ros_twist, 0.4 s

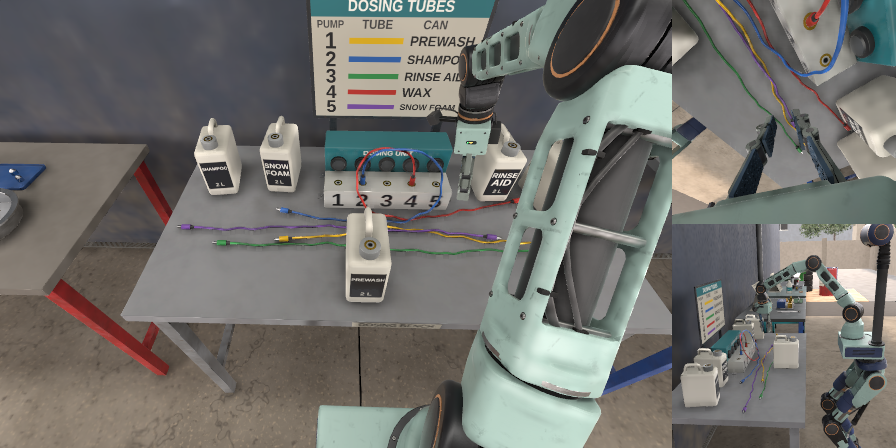R 568 -151 946, -4 -17 -98, 96 -29 1, 30. Base. Camera -2 137 1450, 66 2 -75, 3 -100 0

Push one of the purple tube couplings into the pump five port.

twist: {linear: {x: -0.032, y: -0.094, z: -0.101}, angular: {x: -0.63, y: 0.17, z: 0.25}}
gripper: {position: 0.030}
cmd_vel: {linear: {x: 0.000, y: 0.000}, angular: {z: 0.000}}
